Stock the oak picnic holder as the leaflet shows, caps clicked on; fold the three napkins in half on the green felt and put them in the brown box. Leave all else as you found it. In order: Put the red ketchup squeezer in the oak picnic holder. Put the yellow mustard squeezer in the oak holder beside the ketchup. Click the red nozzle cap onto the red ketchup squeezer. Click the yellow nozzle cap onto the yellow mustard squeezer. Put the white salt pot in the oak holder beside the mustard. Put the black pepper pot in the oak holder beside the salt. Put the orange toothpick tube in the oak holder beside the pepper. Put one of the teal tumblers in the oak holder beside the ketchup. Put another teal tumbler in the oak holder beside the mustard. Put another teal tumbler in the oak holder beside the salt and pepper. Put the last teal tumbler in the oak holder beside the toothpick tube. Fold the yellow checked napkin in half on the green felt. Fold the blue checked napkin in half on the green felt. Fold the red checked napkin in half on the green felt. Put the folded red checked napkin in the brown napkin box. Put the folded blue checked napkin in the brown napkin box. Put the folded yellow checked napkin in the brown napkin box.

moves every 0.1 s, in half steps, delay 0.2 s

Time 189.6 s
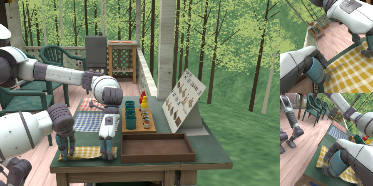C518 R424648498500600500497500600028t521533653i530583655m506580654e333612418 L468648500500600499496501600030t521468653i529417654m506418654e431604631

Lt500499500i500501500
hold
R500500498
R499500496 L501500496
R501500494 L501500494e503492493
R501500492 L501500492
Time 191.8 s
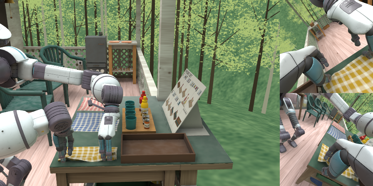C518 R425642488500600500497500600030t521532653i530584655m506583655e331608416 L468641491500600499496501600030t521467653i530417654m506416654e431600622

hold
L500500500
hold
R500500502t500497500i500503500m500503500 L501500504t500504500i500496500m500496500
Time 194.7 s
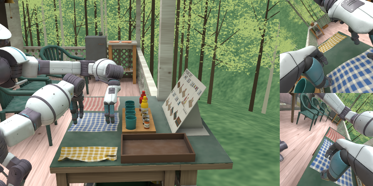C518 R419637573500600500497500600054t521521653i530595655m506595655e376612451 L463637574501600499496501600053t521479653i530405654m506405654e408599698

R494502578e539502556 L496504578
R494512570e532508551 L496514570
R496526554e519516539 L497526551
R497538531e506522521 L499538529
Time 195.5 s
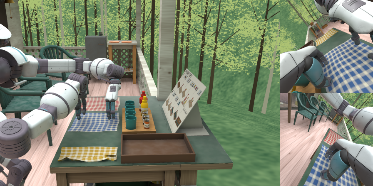C518 R417645596500600500497500600054t521521653i530595655m506595655e385616466 L462645597500600499496501600054t521479653i530405654m506405654e396600712

R500510500 L500512500
hold
hold
hold
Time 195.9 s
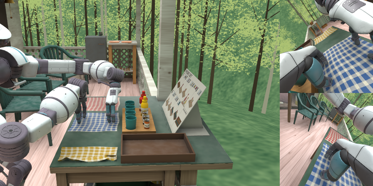C518 R417649596500600500497500600054t521521653i530595655m506595655e384618466 L462648597500600499496501600054t521479653i530405654m506405654e396601712

hold
R500502500 L500502500
R500506500 L500506500
R500508500 L500506500
R500506500 L500506500
R500504500 L500506500
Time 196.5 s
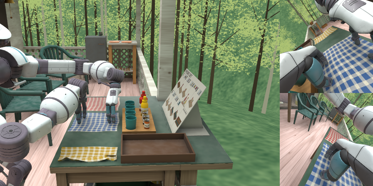C518 R417650596500600500497500600054t521521653i530595655m506595655e384619466 L462649597500600499496501600054t521479653i530405654m506405654e395601712

R500506500 L500506500
L500504500
L500506500
Rt501499500
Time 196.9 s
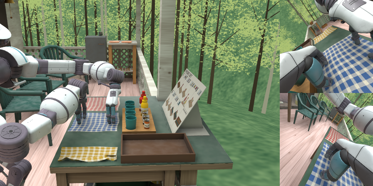C518 R417650596500600500497500600054t521521653i530595655m506595654e384619466 L462650597501600499496501600054t521479653i530405654m506405654e395601712

Lt501501500
hold
Li500499501
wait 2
Rt501503500i500497500m500497500 Lt500496500i500503500m500503500
Rt500505500i500495500m500495500 Lt500495500i500506500m500505500
hold
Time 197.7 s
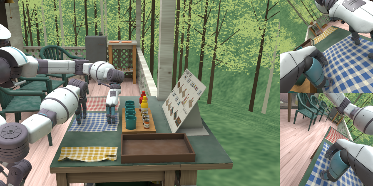C518 R417650596500600500497500600053t521521653i530595655m506595654e384619466 L462650597501600499496501600053t522479653i530406655m506405654e395601712

R500506500i500495500m500495500 Lt500496500i500506500m500504500
Rt501505500i500495500m500495500 Lt500496500i500507499m500504500
Ri500495500m500495500 Li500507499m500504500
Rt501505500i500495500m500495500 Lt500496500i500506500m500504500
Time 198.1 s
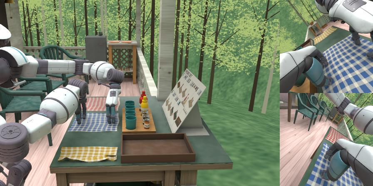C518 R417650596500600500497500600045t521522653i530588655m506588654e384619466 L462650597501600499496501600043t522474653i530410655m506411654e395601712

Rt501506500i500495500m500495500 Lt500496500i500504500m500504500
Ri500495500m500495500 Lt500496500i500505500m500504500
Rt501507500i500495500m500495500 Lt500495500i500506500m500504500
R500506502t500508500i500495500m500495500 L500508502m500504500
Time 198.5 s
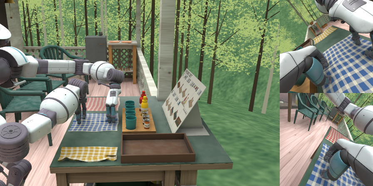C518 R417650596500600500497500600037t521524654i530582655m506582654e384619466 L462650597501600499496501600034t522471653i530416655m506416654e395601712

Rt500508499i500495500m500495500 Lt500495500i500506500m500504501
Rt501509499i500495500m500495500 Lt499495500i500507500m500504501
Rt501508499i500495500m500495500 L501506504t499495500i500508499m500505500
Rt501507500i500494500m500495500 L501508504t500495500i500509499m500506500
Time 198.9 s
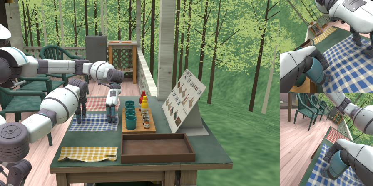C518 R417650596500600500497500600026t521530653i530576655m506576655e384619466 L462650597501600499496501600024t522465653i530420656m506421655e395601712

Rt500505500i500494500m500495500 Lt500495500i500508499m500506500
Rt500505500i500493500m500495500 Lt500495500i500506500m500506500
Rt500505500i500492499m500495500 Lt500494500i500506500m500506500
Rt500505500i500491499m500495500 Lt500494500i500506500m500506500
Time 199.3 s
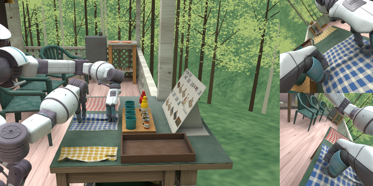C518 R417650597500600501497499600013t522537653i530571656m506569655e384619466 L462650598501600499496501600011t521460654i530429655m506429655e395601712

Rt500505500i500492499m500494500 L500506500t500493499i500507499m500506499
Rt500505500i500494499m500494500 Lt500493499i500507499m500506499
Rt499505500 Lt500494500i500506499m500505500
Rt499506500 Lt500494500
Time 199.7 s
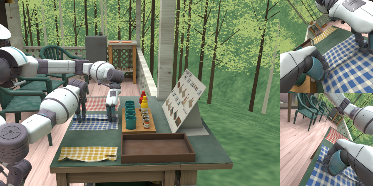C518 R417650596500600500497500600000t522542654i530562655m506562655e384619465 L462650597501600499496501600000t521455654i530436655m506436654e395601712

Rt499508499 L502508500t500497499m500501500
Rt500509499 L502508500t501485495i499511496m501505498
R502506502t500509498i500495499m500498499 Lt503474490i499518493m501508496
Rt501520493i499488495m501494497 Lt504466486i499523490m501510495
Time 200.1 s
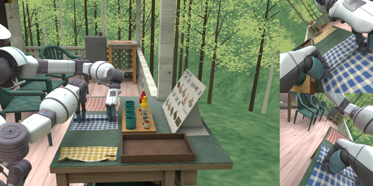C518 R417650596500600500497500600000t522544655i530562655m506561655e384619466 L462650597501600500496500600000t521454654i530436655m506440655e395601712

Rt503530488i498481492m501491495 L502506500i498523490
Rt504533486i498479490m501490494
hold
R500506500m501491495
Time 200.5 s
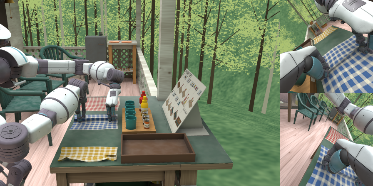C518 R417650596500600500497500600000t521546654i533560654m506560654e384619466 L462650597501600500496500600000t521453654i530437655m506441654e396601712

R500506500i497480491
Rt505531487
hold
R500508500
